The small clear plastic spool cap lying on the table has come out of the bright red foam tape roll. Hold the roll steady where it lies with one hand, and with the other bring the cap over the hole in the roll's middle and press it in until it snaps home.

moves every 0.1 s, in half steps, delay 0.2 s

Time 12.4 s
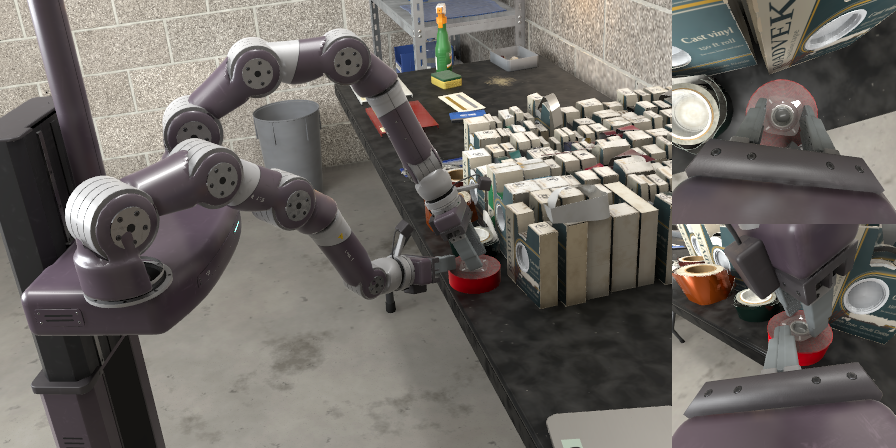C525 R539705628577524559564477427000e464636568 L552706627541590488472500404028e494593628

L498500500
L500506498
L502512498
L502516498
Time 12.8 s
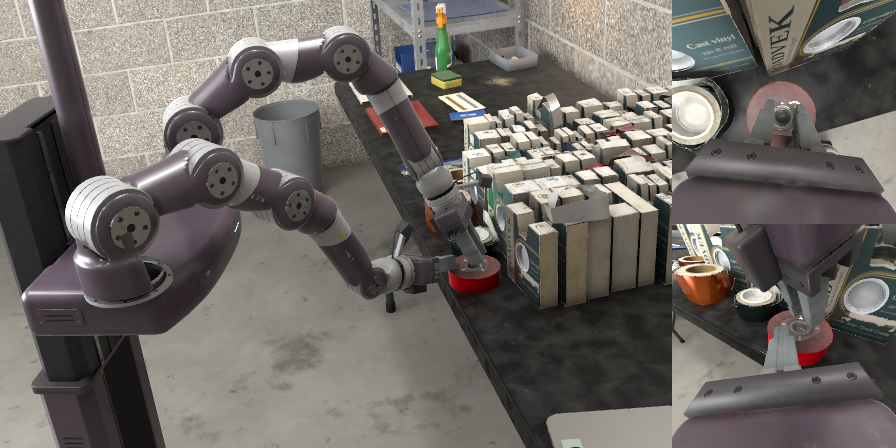C525 R539705628577524559564477427000e464636568 L552706628541590488472500404028e494593628

L500516498
R498510498 L498518498
L498524498
R501512496 L498528498
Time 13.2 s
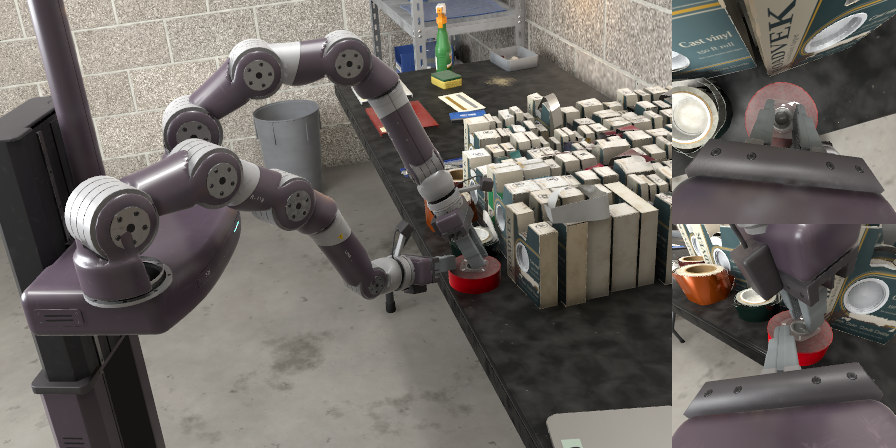C525 R539705628577524559564477427000e464636568 L552708627542590488471500404028e494596628

L498530498
L498532498
hold
hold
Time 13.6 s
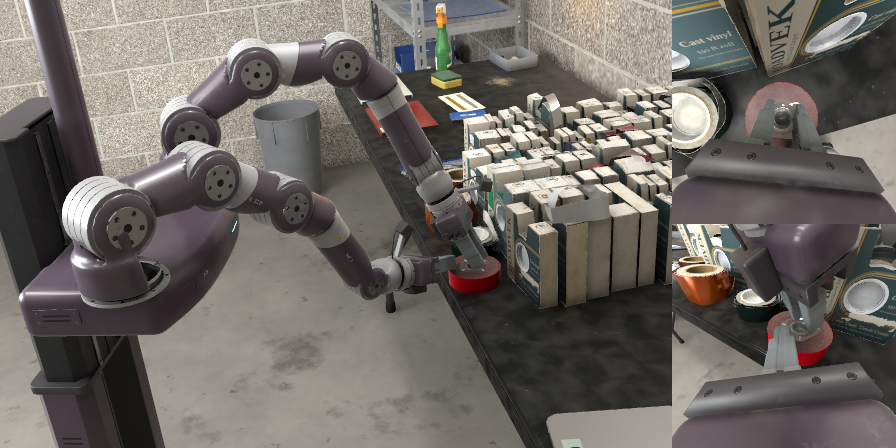C525 R539705628577524559564476427000e464637568 L552708627542590488472500404028e494596628

R498506498 L500510498
R498500498 L498490500
R496486497 L495464505
R493468493 L490438513500500500540
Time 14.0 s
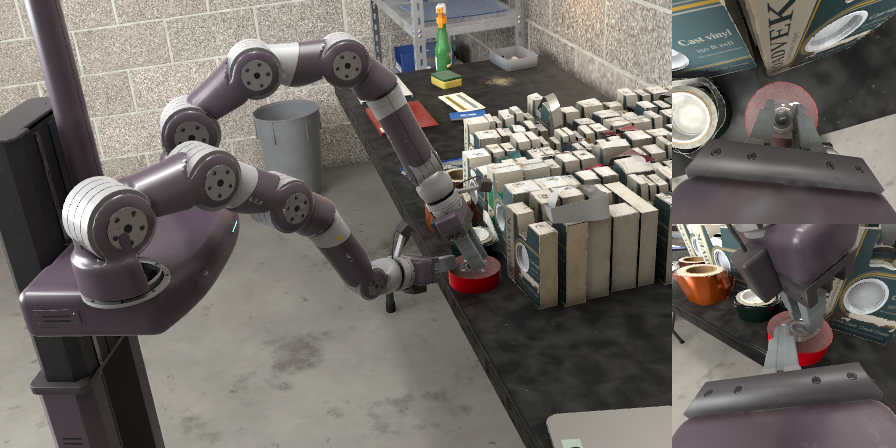C525 R539705628577524559564477427000e464635568 L552708627541590488471500404028e494595628

R474452480 L477428521500500500540
R454454468500500500540 L465432532500500500540
R441462458500500500540 L460444543500500500517
R438470451500500500540 L459454547
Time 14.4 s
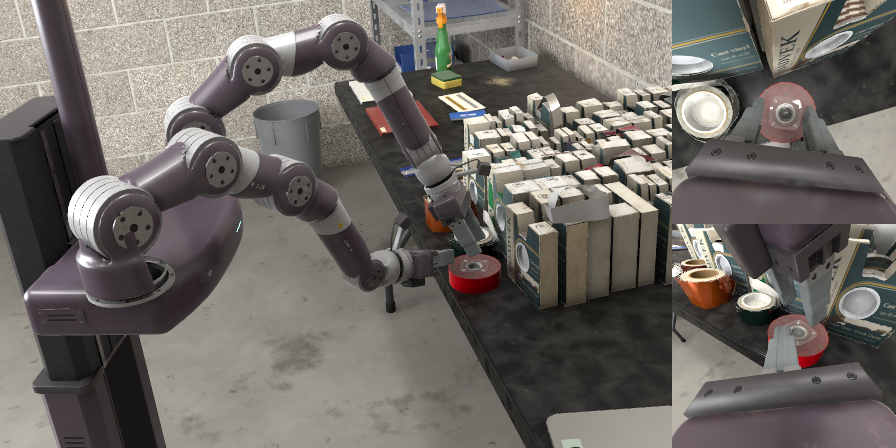C525 R536699626577526559564477427000e463624568 L550696631541590488471500404068e490582631

R442478454500500500540 L462466541
R452486463500500500533 L469476532
R473492478 L481488518
R489496492
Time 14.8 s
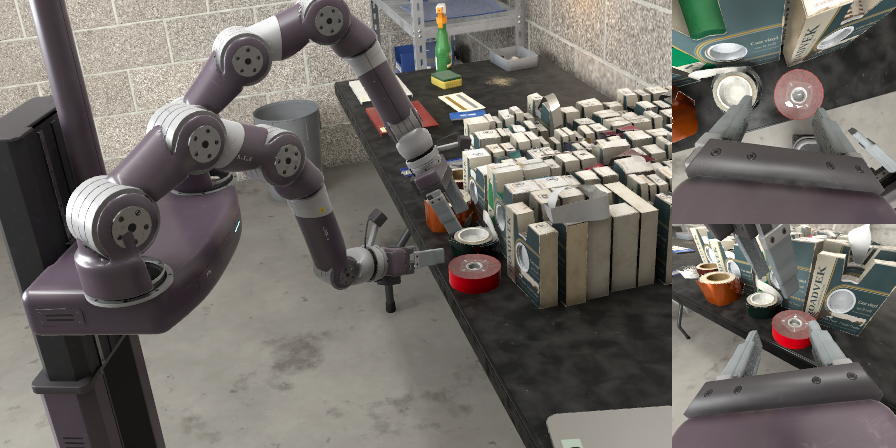C525 R524694617576526559564477427085e461614566 L543688640541590488472500404085e484575636

hold
hold
hold
hold
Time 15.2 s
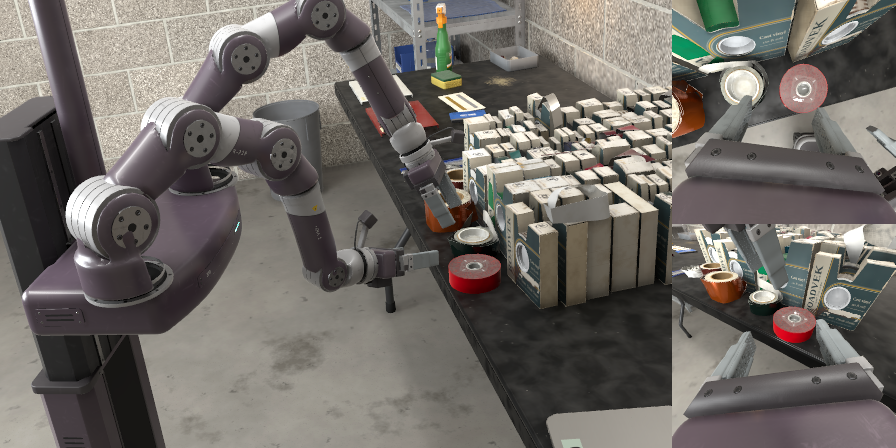C525 R522693615576526559564477427085e460613566 L541687642541590488472500404085e484575637

L494498497
L494498497
hold
hold
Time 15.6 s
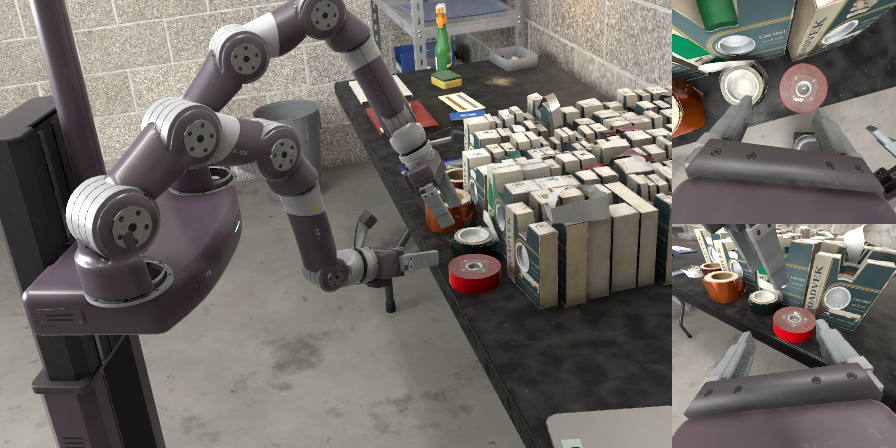C525 R522693615576526559564477427085e460613566 L541687642541590488471500404085e484574637

hold
hold
hold
hold
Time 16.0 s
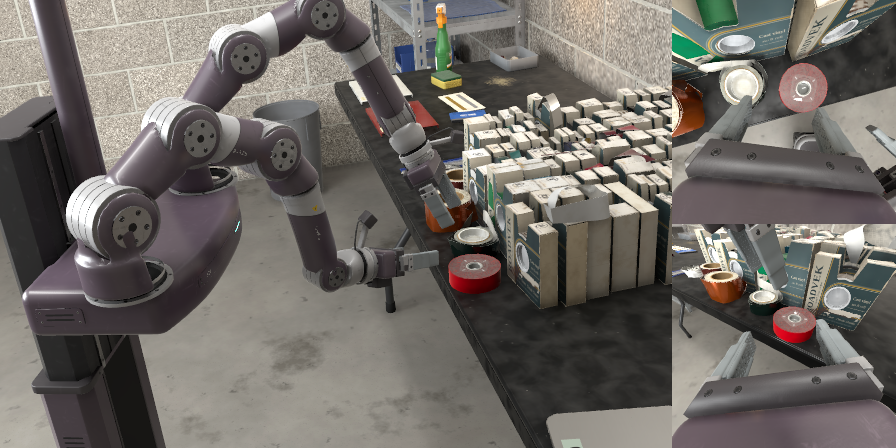C525 R522693615576526559564477427085e460613566 L541687642541590488471500404085e484574637

hold
hold
hold
hold
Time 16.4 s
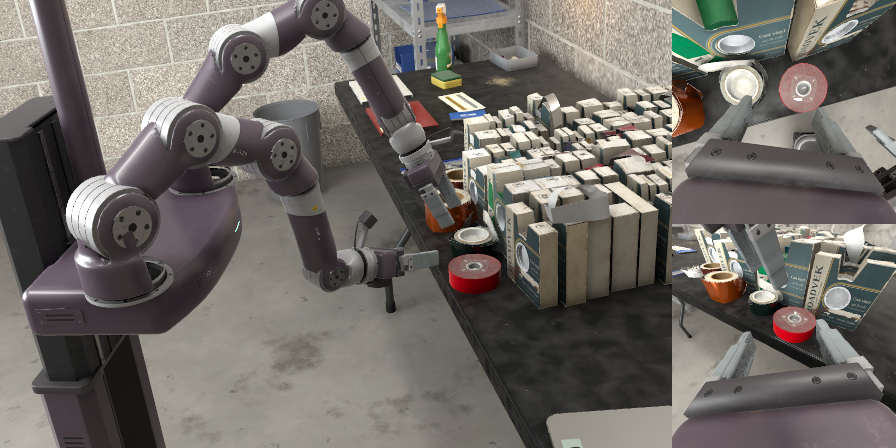C525 R522693615576526559564477427085e460613566 L541687642541590488471500404085e484574637

done
